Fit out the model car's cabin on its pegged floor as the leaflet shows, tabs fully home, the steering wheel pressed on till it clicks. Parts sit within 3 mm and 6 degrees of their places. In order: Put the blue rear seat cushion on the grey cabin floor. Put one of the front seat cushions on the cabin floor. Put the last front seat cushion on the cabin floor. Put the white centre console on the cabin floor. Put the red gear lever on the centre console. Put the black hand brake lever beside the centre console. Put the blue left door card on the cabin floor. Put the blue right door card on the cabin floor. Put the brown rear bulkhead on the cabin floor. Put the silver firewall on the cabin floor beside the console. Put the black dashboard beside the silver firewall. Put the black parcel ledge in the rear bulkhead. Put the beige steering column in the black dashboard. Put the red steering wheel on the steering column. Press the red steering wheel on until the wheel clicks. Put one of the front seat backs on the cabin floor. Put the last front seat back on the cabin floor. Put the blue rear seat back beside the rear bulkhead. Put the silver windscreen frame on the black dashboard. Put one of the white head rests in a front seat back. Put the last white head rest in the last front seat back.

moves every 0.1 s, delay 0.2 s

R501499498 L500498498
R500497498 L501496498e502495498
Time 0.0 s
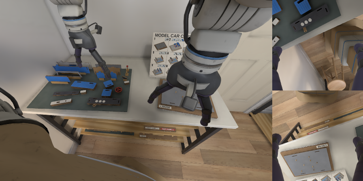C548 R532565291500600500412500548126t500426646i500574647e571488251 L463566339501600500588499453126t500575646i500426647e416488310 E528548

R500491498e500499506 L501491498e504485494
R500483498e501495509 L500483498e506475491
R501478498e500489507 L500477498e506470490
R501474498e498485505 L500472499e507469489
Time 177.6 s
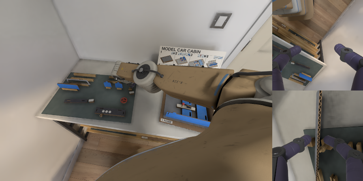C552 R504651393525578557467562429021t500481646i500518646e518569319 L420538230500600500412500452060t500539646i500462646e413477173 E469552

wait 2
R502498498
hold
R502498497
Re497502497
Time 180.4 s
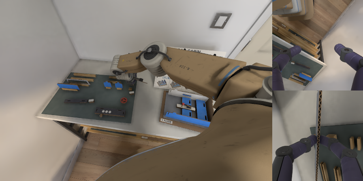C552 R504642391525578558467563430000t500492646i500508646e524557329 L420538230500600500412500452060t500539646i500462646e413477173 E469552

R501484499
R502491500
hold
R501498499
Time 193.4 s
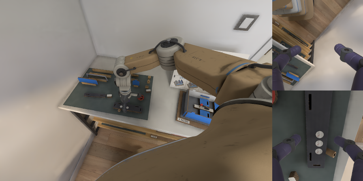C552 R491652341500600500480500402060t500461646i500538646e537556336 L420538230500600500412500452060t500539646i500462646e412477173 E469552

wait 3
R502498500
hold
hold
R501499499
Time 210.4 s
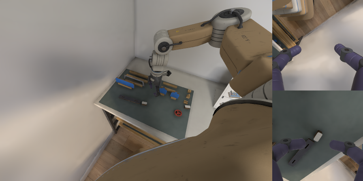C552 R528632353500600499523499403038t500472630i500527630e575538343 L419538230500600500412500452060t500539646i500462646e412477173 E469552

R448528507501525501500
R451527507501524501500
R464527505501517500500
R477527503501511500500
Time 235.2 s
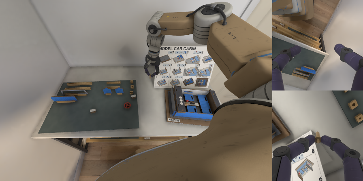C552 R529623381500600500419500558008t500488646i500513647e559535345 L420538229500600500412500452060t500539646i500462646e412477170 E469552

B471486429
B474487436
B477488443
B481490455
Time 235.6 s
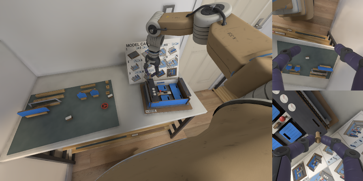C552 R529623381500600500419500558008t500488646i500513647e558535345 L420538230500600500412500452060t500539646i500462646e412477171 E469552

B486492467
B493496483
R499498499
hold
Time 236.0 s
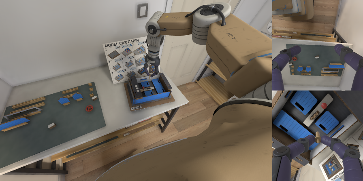C552 R529623381499600500419499558008t500488646i500513647e560535344 L419538230500600500412500452060t500539646i500462646e411477173 E469552

hold
hold
hold
hold
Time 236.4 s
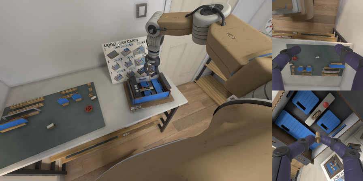C552 R529623381500600500419500558008t500488646i500513647e563535343 L420538230500600500412500452060t500539646i500462646e413477173 E469552

hold
hold
R501499494498505506500
R503499489496511513500
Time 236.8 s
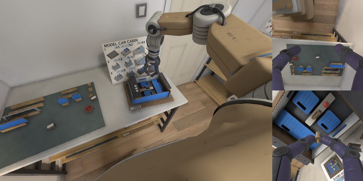C552 R529623381500600500419500558008t500488646i500513647e563535343 L420538230500600500412500452060t500539646i500462646e412477173 E469552

R505500485493517520500
R506501482490521525500
R505501480486523527500
R505502479483523528500
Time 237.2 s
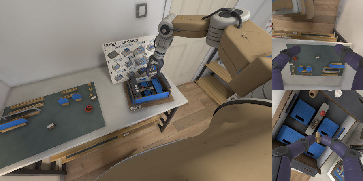C552 R529623377478597495433488573008t500488646i500513647e576537342 L420538230500600500412500452060t500539646i500462646e412477173 E469552

R504502479481521527500
R501503480481519525500
R494508482484514520500
R487513485489509514500
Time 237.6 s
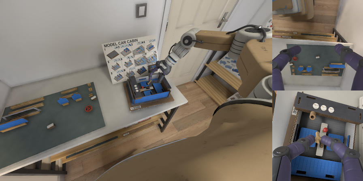C552 R530624368440579487465489593008t500488646i500513647e598546334 L419538230500600500412500452060t500539646i500462646e412477173 E469552

R485512490494505507500
R488509494
R494504497
hold
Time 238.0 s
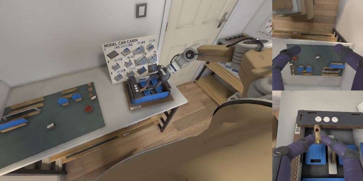C552 R524629363426566484478498597008t500488646i500513647e602554330 L419538230500600500412500452060t500539646i500462646e412477173 E469552

R500499498
hold
hold
hold
R499499498
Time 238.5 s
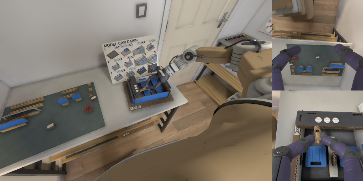C552 R523630363426566484478498598008t500488646i500513647e601555330 L419538230500600500412500452060t500539646i500462646e412477173 E469552

R498500498
R497501498
R496502498
R496502497
R496502497
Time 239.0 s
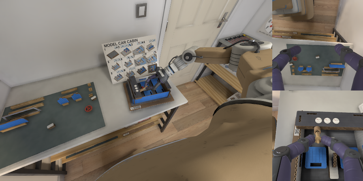C552 R522631363426566484478498597008t500488646i500513647e601555331 L419538230500600500412500452060t500539646i500462646e412477173 E469552

R496502498e496499503
R496502498
R495501498
R496502497
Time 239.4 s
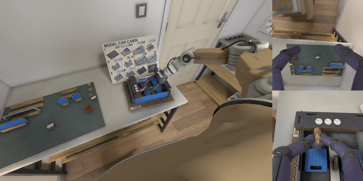C552 R521632362426566484478498597008t500488646i500513647e600555331 L419538230500600500412500452060t500539646i500462646e412477173 E469552

R497502498
R498500498
hold
hold
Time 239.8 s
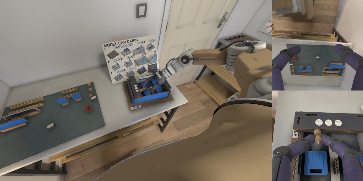C552 R519634362426566484478498597008t500488646i500513646e599556332 L419538230500600500412500452060t500539646i500462646e412477173 E469552

hold
Rt500503499i500495498
Rt500499500i500499500
Rt500498500i500502500
Rt500496500i500504500
Rt500492500i500508500
hold
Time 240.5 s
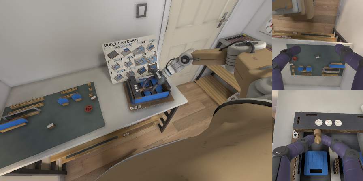C552 R519634362426566484478498597011t500486646i500514647e599556332 L419538230500600500412500452060t500539646i500462646e412477173 E469552

hold
Ri500502500
R503496499
R508491501
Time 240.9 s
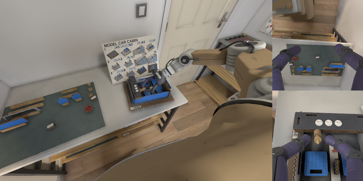C552 R519634362426566484478498597025t500479646i500521647e599556332 L419538230500600500412500452060t500539646i500462646e412477173 E469552

R512485502
R513481501
R510482501
R505486500
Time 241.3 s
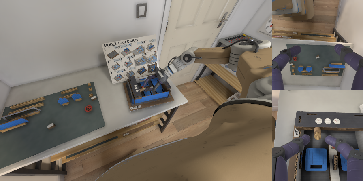C552 R522631362426566485478498598026t500478646i500521647e601554331 L419538230500600500412500452060t500539646i500462646e412477173 E469552

R501490499
hold
hold
hold
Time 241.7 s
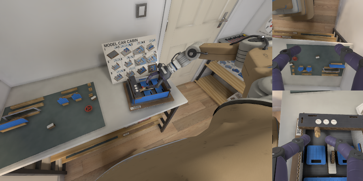C552 R525625363426566485478498598026t500478646i500521647e604551330 L419538230500600500412500452060t500539646i500462646e412477173 E469552

B501504504
B505515517
B509529533
B512542547
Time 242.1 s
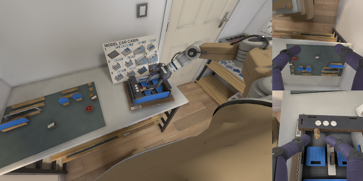C552 R525625363426565484478498598026t500478646i500521647e604551329 L419537230500600500412500452060t500539646i500462646e411477173 E469552

R495497497 B515549555
B515551557
B514547553
B511537542
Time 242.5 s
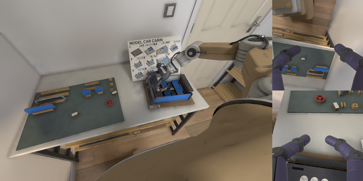C552 R524625363426566484478498597026t500478646i500521647e609551328 L418538230500600500412500452060t500539646i500462646e413478175 E469552

B507522525
hold
R505500501500500501500
hold
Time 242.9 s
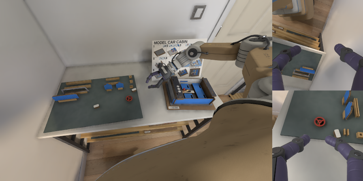C552 R526624363426566485478498597026t500478646i500521647e607551330 L420538230500600500412500452060t500539646i500462646e414477174 E469552

hold
hold
hold
hold
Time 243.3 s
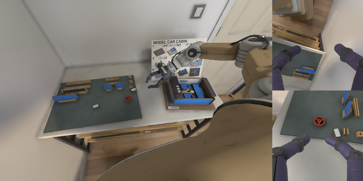C552 R525625363426565484478498597026t500478646i500521647e603551330 L419537230500600500412500452060t500539646i500462646e412477173 E469552

hold
R496501498506495498500t500490500i500509500
R490503497513489496500t500482500i500518500
R484506496520482493500
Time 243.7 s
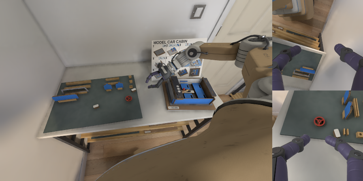C552 R525625363426566485477497597027t500478646i500522647e604551330 L419538230500600500412500452060t500539646i500462646e412477173 E469552

R480509495525475491500
R477509495527471490500
R476510495527469489500
R478510495524468488500
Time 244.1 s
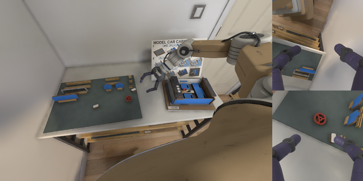C552 R518629362439578486447472580060t500461646i500538647e598550334 L419538230500600500412500452060t500539646i500462646e412477173 E469552

R477510495523466487500
R477510495521465487500e449490515
R477511495518464487500
R477511495516463486500
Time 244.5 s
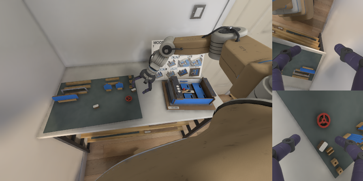C552 R509635360459591491412464532062t500461646i500539647e583549340 L419538230500600500412500452060t500539646i500462646e412477173 E469552

R477511495514462486500
R478510495511463486500
R479511495509465486500
R483516496506472488500
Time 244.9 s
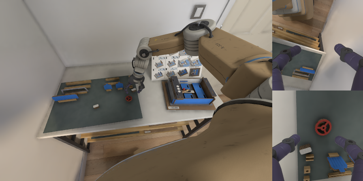C552 R500640359483598496406482472062t500461646i500539647e559545343 L420538230500600500412500452060t500539646i500462646e413477173 E469552

R488521497504480491500
R495519498502490496500
R499513498
R502506499
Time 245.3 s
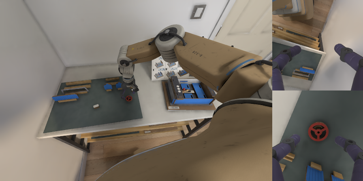C552 R493648358499600499421499438062t500461646i500539647e536548337 L420538230500600500412500452060t500539646i500462646e413477173 E469552

R501501499
hold
hold
R501505499
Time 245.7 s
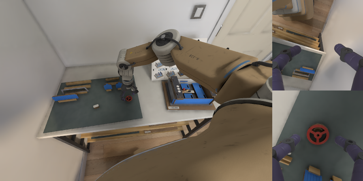C552 R493651358499600500422499438062t500461646i500539647e533551336 L420538230500600500412500452060t500539646i500462646e413477173 E469552

R501512499
R501512499
R502509499
hold
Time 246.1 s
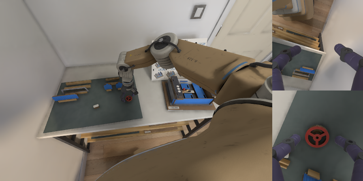C552 R493655358499600499422499438062t500461646i500539647e532553335 L420538230500600500412500452060t500539646i500462646e413477173 E469552

R501500500501500500500
hold
R501499499
Rt500505500i500495500
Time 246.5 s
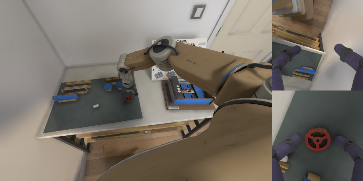C552 R493657358500600500422500438062t500461646i500539647e531555334 L420538230500600500412500452060t500539646i500462646e413477173 E469552

hold
Rt500505500i500495500
Rt500505500i500495500
Rt500505500i500495500
Rt500505500i500495500
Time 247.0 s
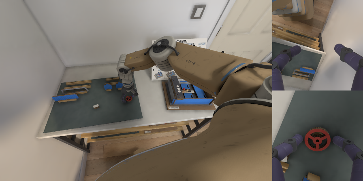C552 R493657358500600500422500438053t500465646i500535647e531555334 L420538230500600500412500452060t500539646i500462646e413477173 E469552

Rt500505500i500495500
Rt500505500i500495500
Rt500502499i500497499
Rt500505498i500492498
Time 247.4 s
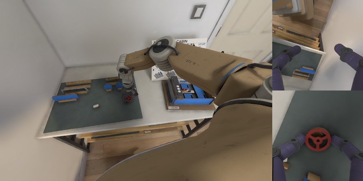C552 R493657358500600500422500438043t500471646i500530647e531555334 L420538230500600500412500452060t500539646i500462646e413477173 E469552

R501497499t500507498i500489497
R501489499
R502479499
R502467499e506474508
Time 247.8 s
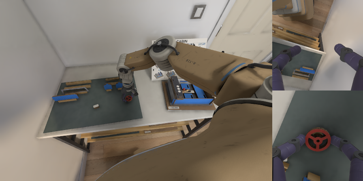C552 R493656358500600500422500438041t500472646i500529646e532555334 L420538230500600500412500452060t500539646i500462646e413477173 E469552

R501456499
R502453499
R502455499
R502461499
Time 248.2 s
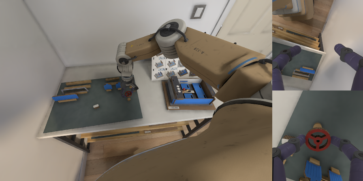C552 R493641358499600501422500438041t500472646i500529646e535544338 L420538230500600500412500452060t500539646i500462646e413477173 E469552

R501469499
R501478499
R501485499
R501492499
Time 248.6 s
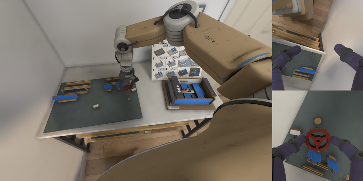C552 R493626358499600501422500438041t500472646i500529646e539533339 L420538230500600500412500452060t500539646i500462646e413477173 E469552

hold
hold
hold
hold
hold
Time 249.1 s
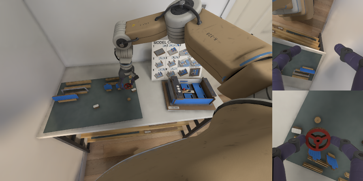C552 R493623358500600500422500438041t500472646i500529646e539531339 L420538230500600500412500452060t500539646i500462646e413477173 E469552

B499497492
B498491477
B497485462
B495479449
B493475438
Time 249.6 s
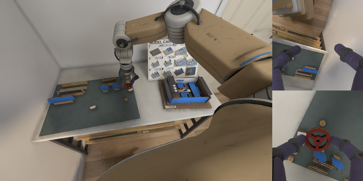C552 R494623358500600500422500438041t500472646i500529646e538531340 L420538230500600500412500452060t500539646i500462646e414477172 E469552

B493473433
B493472430
B493473434
B493476440
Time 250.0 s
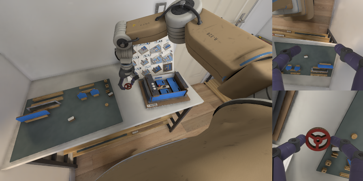C552 R493623358499600500422500438041t500472646i500529646e535531339 L420537230500600500412500452060t500539646i500462646e413477170 E469552

B495480450
B497485463
B498491479
hold
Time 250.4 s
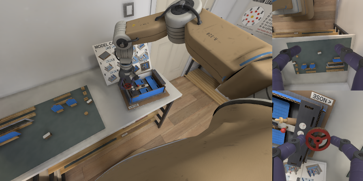C552 R493623358499600500422499438041t500472646i500529646e536531339 L420537230500600500412500452060t500539646i500462646e412477171 E469552

hold
hold
hold
hold
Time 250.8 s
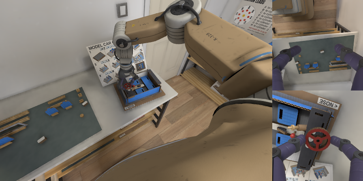C552 R493623358500600500422500438041t500472646i500529646e539531339 L419538230500600500412500452060t500539646i500462646e413477173 E469552

R506499501498507503500
R509499503496516507500
R513500505494524511500
R517500507491530513500
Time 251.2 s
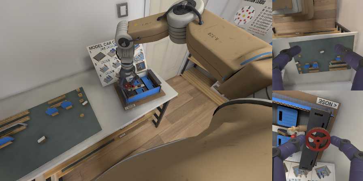C552 R494623358496600499417496444041t500472646i500529646e541532340 L420538230500600500412500452060t500539646i500462646e413477173 E469552

R519500508488533514500
R518500508485533513500
R518500508483532512500
R517500507482531512500
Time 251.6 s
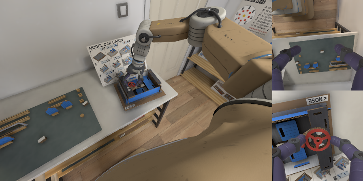C552 R500624361475596490404474488041t500472646i500529646e560537343 L420538230500600500412500452060t500539646i500462646e412477173 E469552

R517500507481530511500
R517501507479529510500
R517501507477527509500
R517501507475526508500
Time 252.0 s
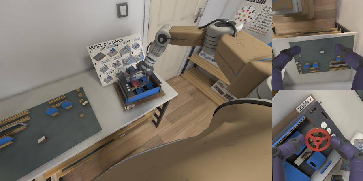C552 R507624365453586482417463541041t500472646i500529646e576545342 L420537230500600500412500452060t500539646i500462646e412477173 E469552

R516501507474526507500
R512502505475523507500
R503508500479518506500
R493514496485511504500
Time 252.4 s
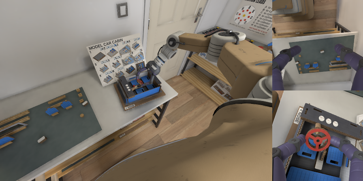C552 R513625368435571474445479581041t500472646i500529646e583551340 L419537230500600500412500452060t500539646i500462646e412477173 E469552

R489513494492505502500
R490508495498502500500
R494503496e499501500
Re501498501
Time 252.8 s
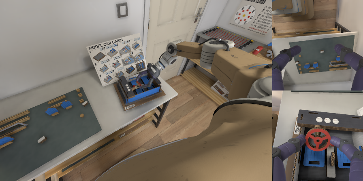C552 R511630367427562471458493591041t500472646i500529646e579558339 L419537230500600500412500452060t500539646i500462646e412477173 E469552

hold
hold
hold
R500498498
R499499497500500501500
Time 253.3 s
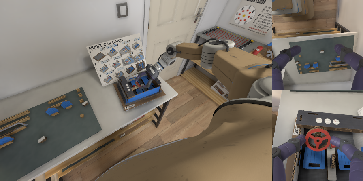C552 R510631367427563472459493591041t500472646i500529646e579559339 L419538230500600500412500452060t500539646i500462646e412477173 E469552

R498500497
R497501497
R496501497
R496501497
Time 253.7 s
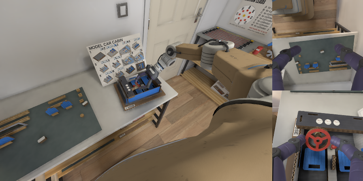C552 R509631367427562471459493591041t500472646i500529646e579559339 L419538230500600500412500452060t500539646i500462646e412477173 E469552

R496501497
R497501498
R498500498
hold
